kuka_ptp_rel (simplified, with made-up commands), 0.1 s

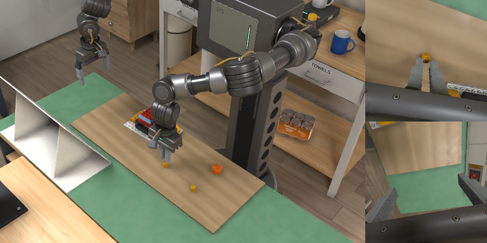R joints 123 30 -129 95 -66 26 -124, 560 -290 190, 0 0 -100, 100 9 0, 110. L joints 101 8 -118 81 -65 15 -11, 575 105 55, 0 0 -100, 9 -100 0, 13. Torso joints 744. Base. Camera 1321 879 1172, -55 -51 -66, -70 71 3

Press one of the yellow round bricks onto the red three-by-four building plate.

R: PTP_REL {A1 0.06, A2 0.09, A3 0.02, A4 0.16, A5 0.00, A6 -0.05, A7 0.06}
L: PTP_REL {A1 -0.36, A2 -0.03, A3 -0.11, A4 -0.07, A5 0.21, A6 -0.33, A7 0.00}
